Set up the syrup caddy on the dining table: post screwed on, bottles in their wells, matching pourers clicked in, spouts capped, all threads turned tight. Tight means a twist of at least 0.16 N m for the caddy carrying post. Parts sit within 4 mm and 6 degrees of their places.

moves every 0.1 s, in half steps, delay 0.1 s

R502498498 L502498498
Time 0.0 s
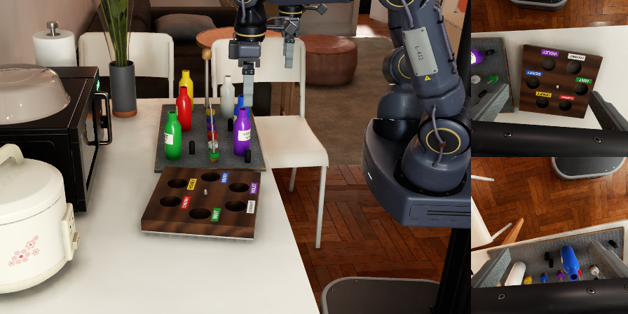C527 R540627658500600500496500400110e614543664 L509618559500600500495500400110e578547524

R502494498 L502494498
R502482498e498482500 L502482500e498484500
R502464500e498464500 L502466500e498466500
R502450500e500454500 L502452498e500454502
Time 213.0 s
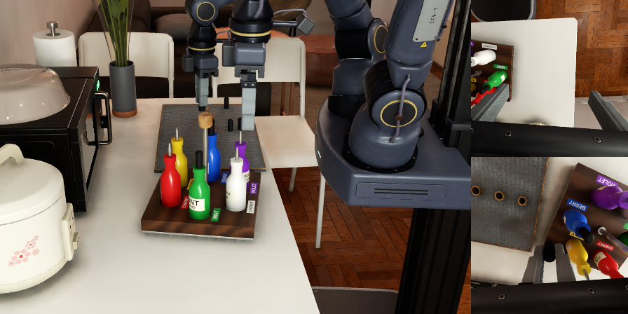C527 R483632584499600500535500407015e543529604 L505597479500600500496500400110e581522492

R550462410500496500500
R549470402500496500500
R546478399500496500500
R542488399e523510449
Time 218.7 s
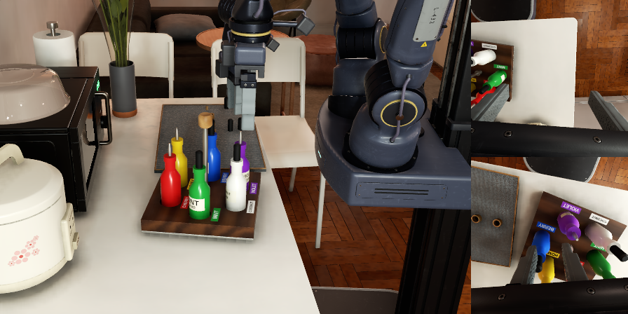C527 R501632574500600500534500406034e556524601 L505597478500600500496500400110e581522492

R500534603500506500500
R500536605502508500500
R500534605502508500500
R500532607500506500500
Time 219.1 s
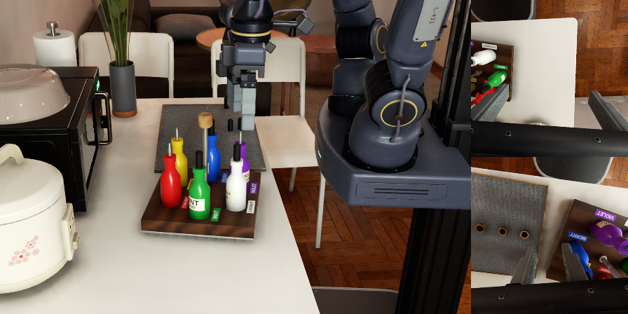C527 R501640596500600500529500404034e552523611 L505597479500600500496500400110e581522492

R498530609500506500500
R498530609500506500500
R498528607500506502500
R500526607502508502500
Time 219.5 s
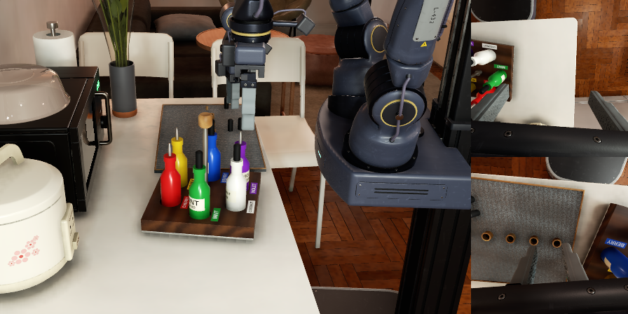C527 R500646618500600499524499403034e547525621 L505597479500600500496500400110e581522492

R500526605502508500500
R498528605500506500500e472522543
R498536605500506500500e466528546
R497544600502506500500
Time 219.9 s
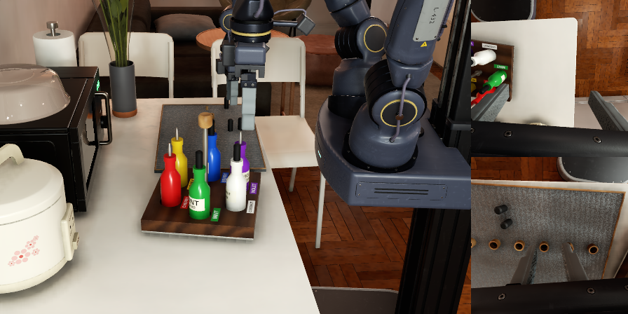C527 R500652640500600499520499402034e542528631 L506597479500600500496500400110e581522492

R499554587502506500500
R500558573
R500550546
R501538524
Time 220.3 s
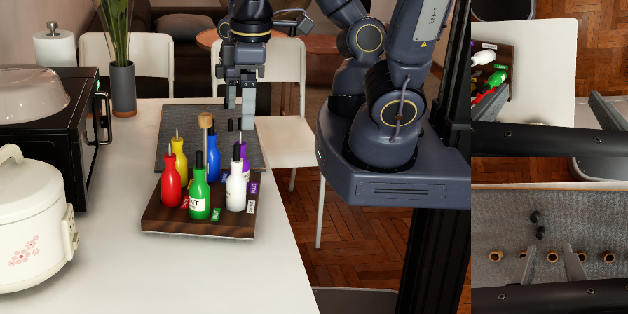C527 R500663659500600500516500401034e534536642 L505597479500600500496500400110e581522492

R501520506
R502506502
hold
hold
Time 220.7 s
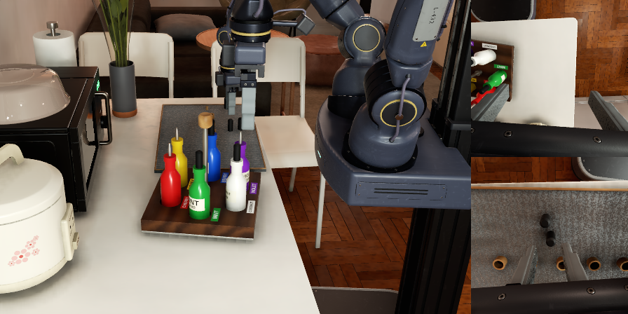C527 R499669662500600500516500401034e530540645 L505597479500600500496500400110e581522492

R502516498
R503534496
R503544496
R502540498
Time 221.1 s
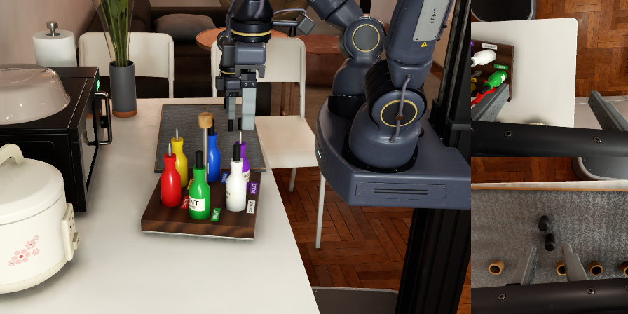C527 R500673661500600500516500401034e528542646 L505597479500600500496500400110e581522492

R502528500
R502516500500500502476
R502508500
R502504498
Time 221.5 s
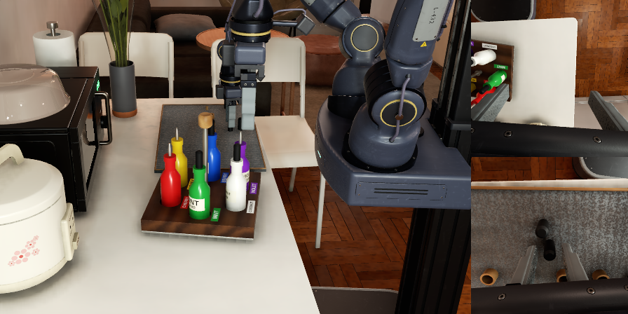C527 R500679661500600500516500401031e524547647 L505597479500600500496500400110e581522492

hold
hold
R502500500
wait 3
R500482498
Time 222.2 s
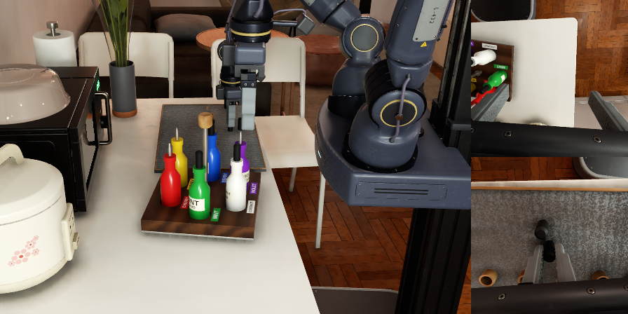C527 R500679661499600500516500401015e524547648 L505597479500600500496500400110e581522492

R499460492
R492440469500502500500
R485430446500504498500
R480430425500506498500
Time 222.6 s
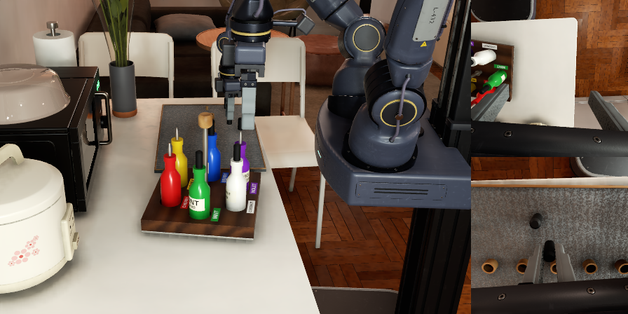C527 R498670657499600500515500401015e528542644 L506596479500600500496500400110e581522492

R477436416500506500500
R474442410500506500500
R474448408500506500500
R472454405500506500500
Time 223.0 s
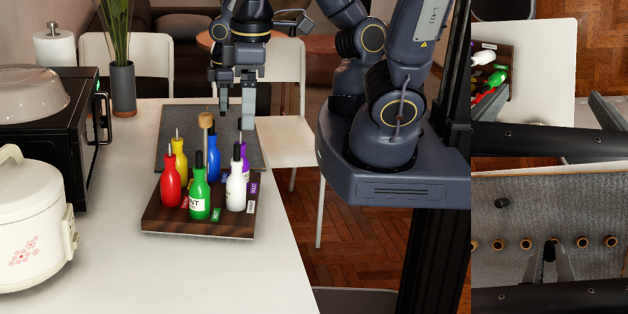C527 R494659642500600500511500401015e534534630 L505597479500600500496500400110e581522492

R473458404498506500500e517488436
R473460402498508500500
R473460402500508500500
R473460402500506500500
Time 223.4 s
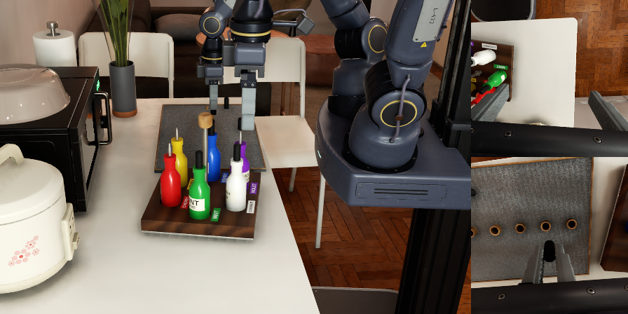C527 R487648618500600500505500400015e538531616 L505597479500600500496500400110e581522492

R473460404498506500500
R472458405498506502500
R472456405500506502500
R475456404500506500500
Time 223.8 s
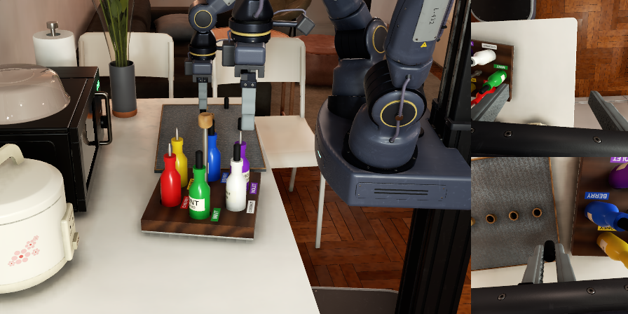C527 R481640598500600500501500400015e540531605 L505597479500600500496500400110e581522492

R475454404500508500500
R474454406498508500500
R474454406498506500500e499520449
R473458404500506500500e495526447
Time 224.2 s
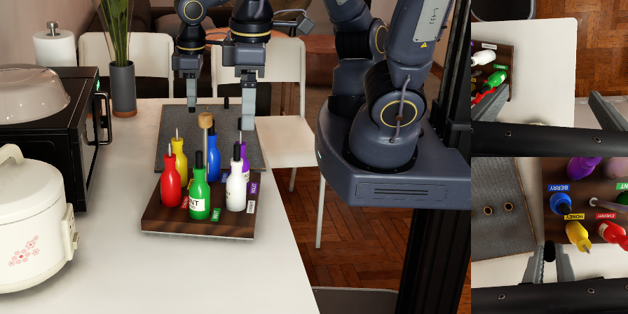C527 R475632580500600500496500400015e541533596 L505597478500600500496500400110e581522492

R473462402500506502500e489532448
R473474400500506500500
R475488402498506500500
R476510408
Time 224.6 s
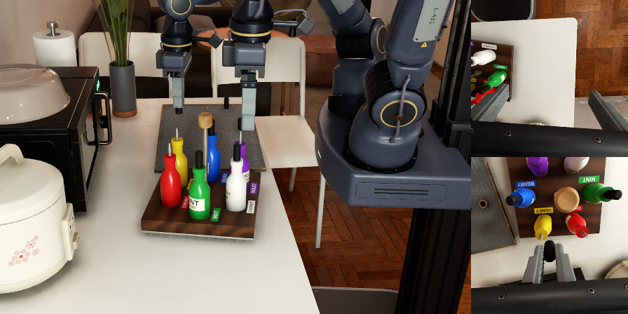C527 R469624559500600501492501400015e539540584 L506597478500600500496500400110e581522492

R480528423498502502500
R488538452
R495534479
R498520498
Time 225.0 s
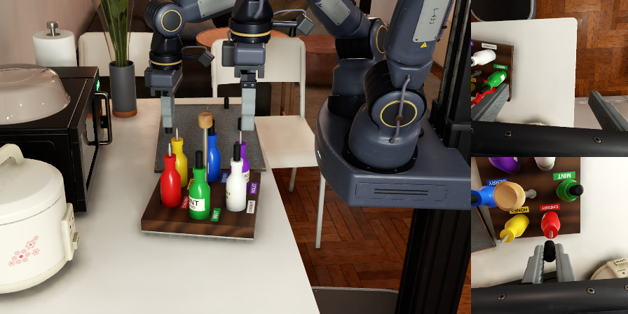C527 R465629542500600500489500401015e533551576 L505597478500600500496500400110e581522492

R502506502500500500500
hold
R502498502
hold
hold
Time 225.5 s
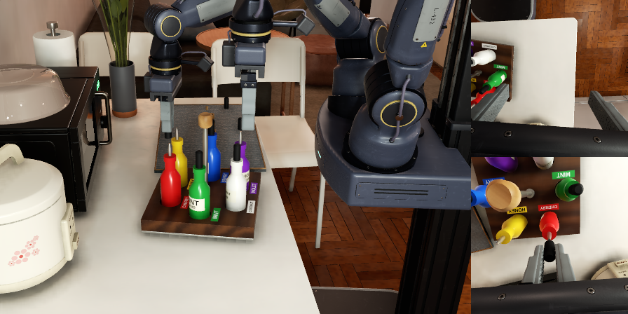C527 R465632542500600500489500401015e533552576 L505597479500600500496500400110e581522492

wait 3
R506506503
R508514503
R506522501
R504526501
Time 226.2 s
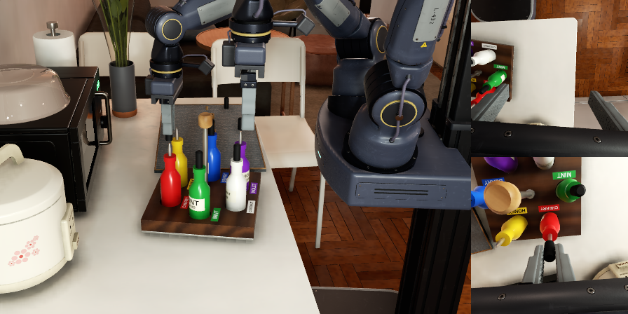C527 R465633542500600500489500401015e533552575 L505597479500600500496500400110e581522492

R502528502
R502528502
R502528502
R502526502
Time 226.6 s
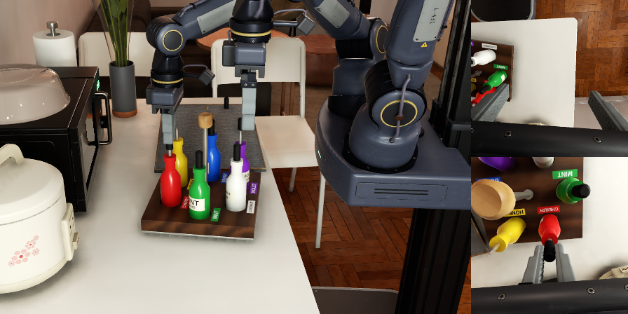C527 R465639542500600500489500401015e532554575 L506597479500600500496500400110e581522492

R501522504
R501518504
R504518503
R504516503
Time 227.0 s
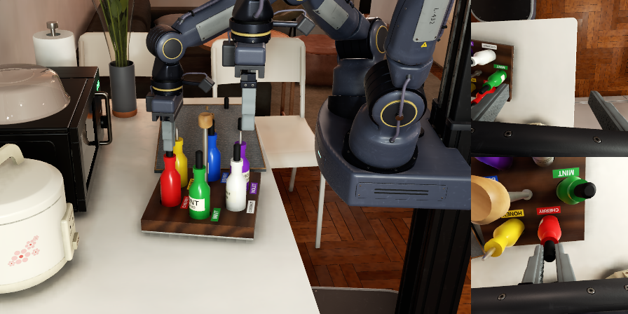C527 R465643542500600500489500401015e531555574 L506597479500600500496500400110e581522492

hold
hold
R503504504
R503492504
R504490503
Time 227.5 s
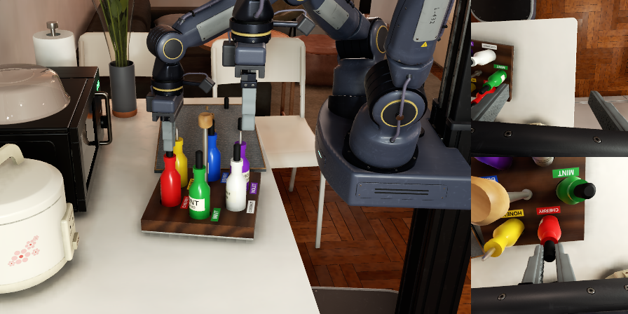C527 R465643542500600500490500401015e531555574 L506597479500600500496500400110e581522492

R502490502
hold
hold
hold
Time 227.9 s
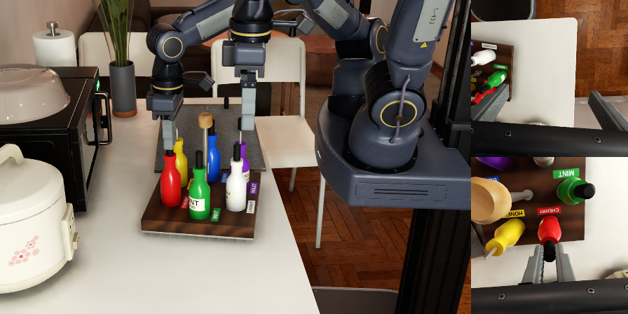C527 R465642542500600500489500401015e531555574 L505597478500600500496500400110e581522492

R502500502
R502504502500500500514
hold
hold
hold
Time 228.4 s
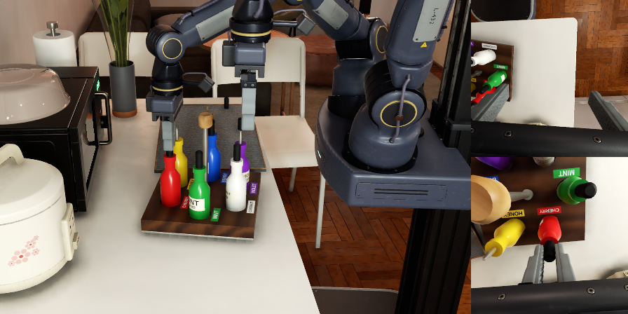C527 R465643542500600500489500401015e531555574 L505597479500600500496500400110e581522492

hold
hold
R502496500
R504478501
R503458504
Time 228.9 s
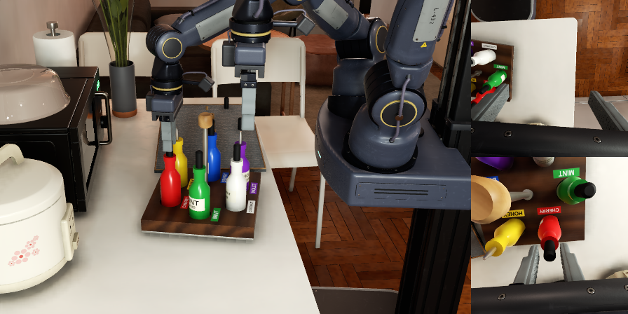C527 R465642542500600500489500401029e531555574 L505597479500600500496500400110e581522492

R509442523
R516440547500500500505e527452524
R526452576
R534470595
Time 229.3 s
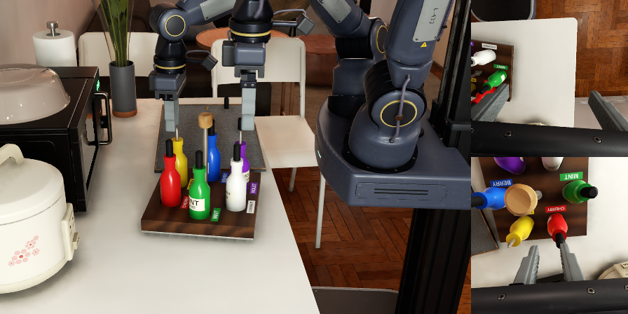C527 R467631548500600500489500401029e534548578 L505597479500600500496500400110e581522492

R536492606
R536506610500498500500
R538520610
R536526608
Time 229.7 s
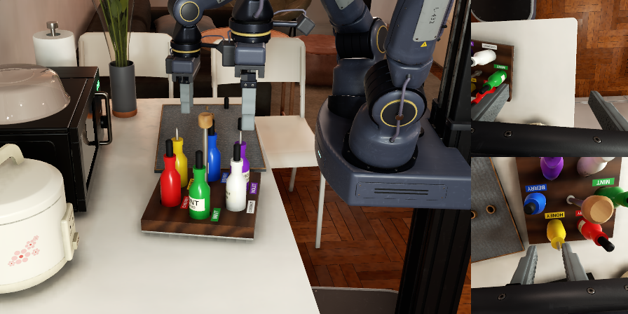C527 R474630570500600499490499400034e541536589 L505597479500600500496500400110e581522492

R535530604e511478542
R536532606
R537532604502498500500
R537532604
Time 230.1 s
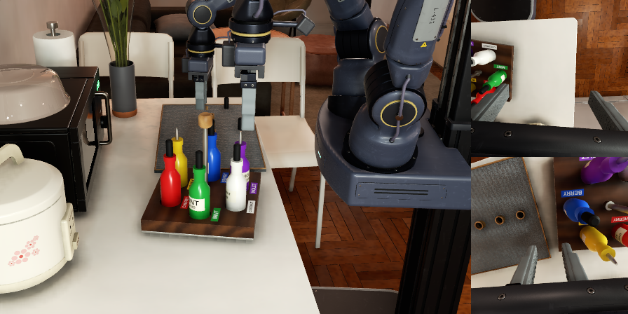C527 R481636589500600499490499400034e543531599 L505597478500600500496500400110e581522492

R536532606500498500500
R536528606
R538526606
R538524606
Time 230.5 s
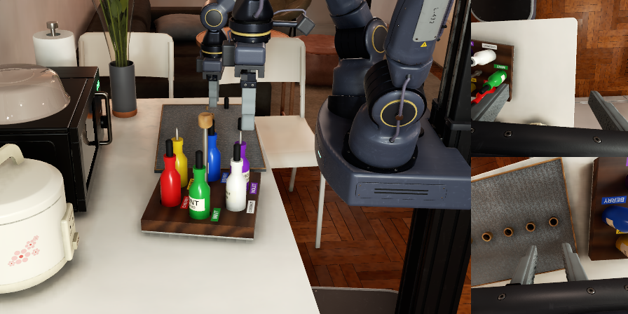C527 R489643613500600499492499400034e543528611 L505597479500600500496500400110e581522492

R538524606
R537526602500498500500
R539530604
R537532602
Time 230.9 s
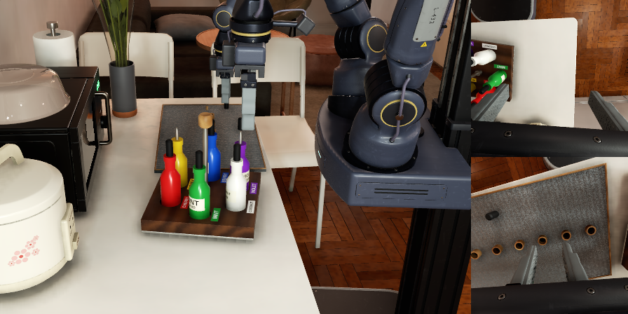C527 R497649636500600499493499400034e543527624 L505597479500600500496500400110e581522492

R537538602e483516552
R536544596502498500500
R531554583
R527558570
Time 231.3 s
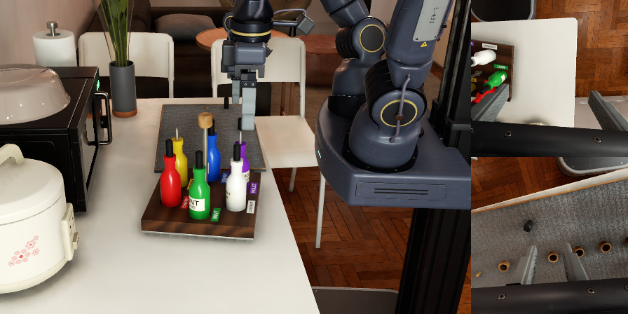C527 R504658656500600500494500400034e539531636 L505597479500600500496500400110e581522492

R518552549
R509540525
R503522508
hold
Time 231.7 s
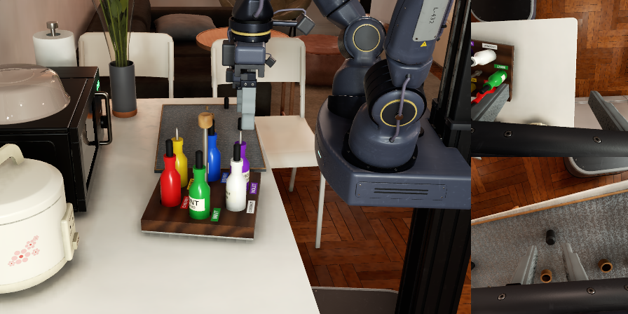C527 R507668665500600500494500400034e534538646 L505597479500600500496500400110e581522492

hold
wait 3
R500498498
hold
hold
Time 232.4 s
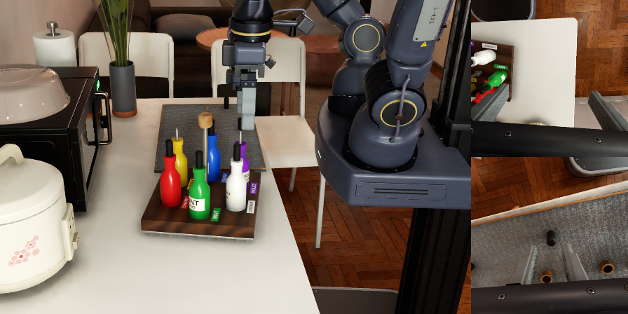C527 R507669665500600500494500400034e533538646 L505597479500600500496500400110e581522492

hold
R504518497
R505536495
R504544497
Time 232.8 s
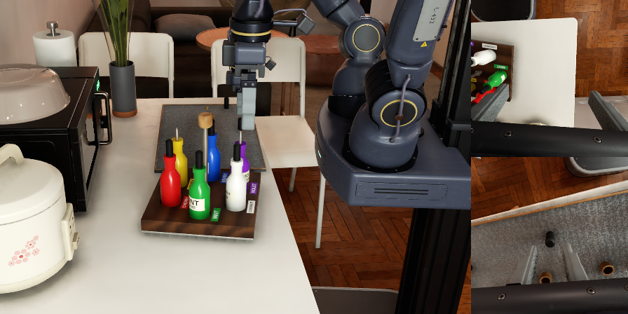C527 R507671664500600500494500400034e532539646 L506597479500600500496500400110e581522492

R502540500
R502530500
R502518498500500500476
R502508500
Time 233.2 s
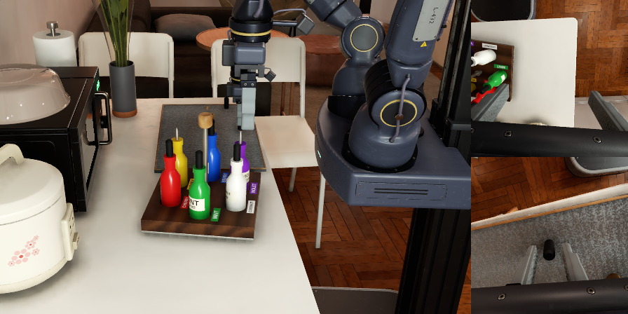C527 R507679664500600500494500400034e527545649 L505597479500600500496500400110e581522492

R502504500
R502502500
hold
hold
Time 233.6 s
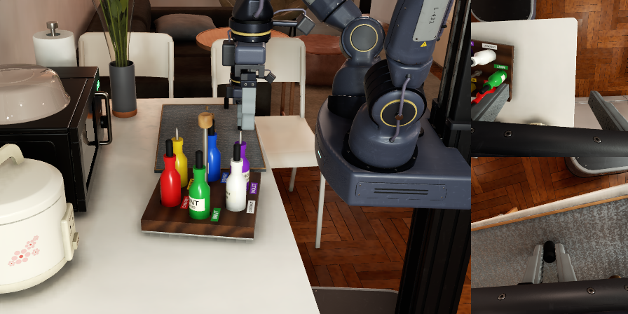C527 R508680664500600500493500400015e526546650 L505597479500600500496500400110e581522492

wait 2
R501478496
R502456488
R501436466500498500500
R498428441500494500500
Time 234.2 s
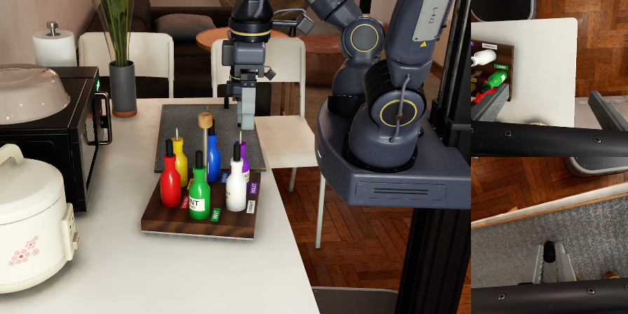C527 R507675663500600500493500400015e529543648 L505597479500600500496500400110e581522492

R498426421500492500500
R500432411500492500500
R499438405500492500500
R497440401500490500500
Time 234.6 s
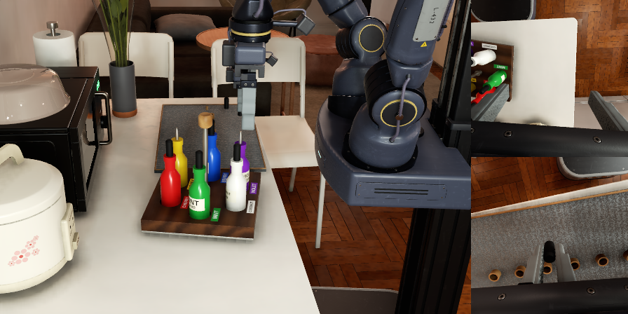C527 R507661648500600500498500400015e538531634 L506597479500600500496500400110e581522492

R499444399498490500500
R499448399498492500500e546476442
R499452399500492500500e544480443
R498450397500490500500e543484451
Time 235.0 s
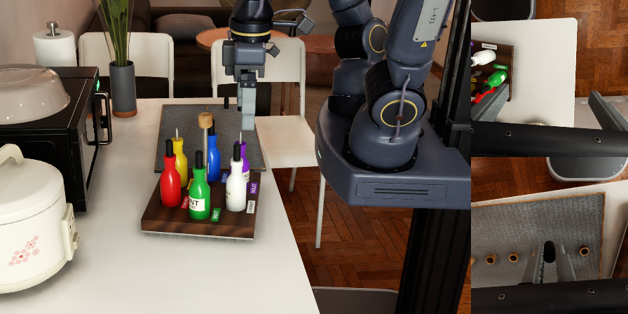C527 R506649627500600500505500400015e548524621 L506597479500600500496500400110e581522492

R499450399498490500500
R499446399498492500500
R499446403500492500500
R499446403500490500500
